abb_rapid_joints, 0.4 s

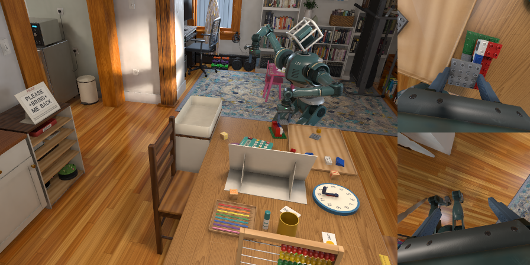R joints -7 129 31 122 -47 84 -136, 321 -266 1054, 0 0 -100, 0 -100 0, 110. L joints 96 73 -104 105 -90 82 101, 418 384 831, -1 0 -100, 94 -34 -1, 63. Torso joints 303. Base. Camera 1613 1900 1768, -30 -82 -49, -94 34 1
T_ROB_R: MoveAbsJ [-7.4,129.3,30.8,122.3,-46.8,84.4,-136.3], vmax, fine, tool0;
T_ROB_R: g_MoveTo 110.0;
T_ROB_L: MoveAbsJ [95.7,73.5,-103.9,104.8,-90.2,82.1,101.0], vmax, fine, tool0;
T_ROB_L: g_MoveTo 62.8;
Set_torso [302.6];
Set_base [0.0,0.0,0.0];

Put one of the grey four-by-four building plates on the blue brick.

T_ROB_L: MoveAbsJ [94.5,66.8,-102.9,100.8,-89.5,81.4,103.6], vmax, fine, tool0;
T_ROB_L: g_MoveTo 52.0;
Set_base [-0.1,0.0,0.0];
